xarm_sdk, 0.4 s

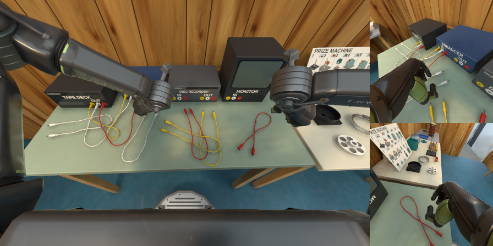R 387 -342 981, 40 -8 -91, -20 -98 0, 7, tips 18 31 107, 18 63 108, 6 43 75, -10 40 66, -22 39 60. L 471 139 919, 38 -11 -92, -27 -96 0, 11, tips 17 -29 106, 18 -65 107, 6 -44 74, -10 -40 66, -21 -39 60. Base. Head 0 54. Camera 95 -2 1327, 59 0 -81, 0 -100 0
right.set_servo_cartesian([387.3, -341.9, 980.8, -179.8, -23.9, -11.4])
right.set_gripper_position(60)
right.move_thumb(17.6, 31.5, 106.6)
right.move_index(17.8, 63.0, 108.1)
right.move_middle(6.3, 43.5, 74.5)
right.move_ring(-10.0, 40.2, 65.8)
right.move_little(-21.6, 38.9, 59.8)
left.set_servo_cartesian([471.5, 139.4, 919.3, 179.9, -23.5, -15.3])
left.set_gripper_position(97)
left.move_thumb(17.4, -28.6, 106.2)
left.move_index(17.7, -65.4, 107.4)
left.move_middle(6.2, -43.8, 73.9)
left.move_ring(-9.8, -39.9, 66.3)
left.move_little(-20.7, -39.0, 59.7)
base.move(0.0, 0.0, 0.0)
head.move(0.0, 53.9)

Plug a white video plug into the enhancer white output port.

right.set_servo_cartesian([387.3, -341.5, 980.9, -179.9, -24.0, -11.3])
right.set_gripper_position(63)
right.move_thumb(17.7, 31.6, 106.6)
right.move_index(17.8, 62.8, 108.0)
right.move_middle(6.3, 43.6, 74.8)
right.move_ring(-10.0, 40.3, 65.4)
right.move_little(-20.8, 39.2, 59.0)
left.set_servo_cartesian([471.5, 139.4, 860.1, 179.8, -23.5, -15.3])
left.set_gripper_position(94)
left.move_thumb(18.0, -28.7, 106.3)
left.move_middle(6.2, -43.9, 73.9)
left.move_ring(-9.9, -39.9, 66.4)
left.move_little(-20.3, -39.1, 59.8)
base.move(0.1, -0.2, 0.0)
head.move(-0.1, 53.9)
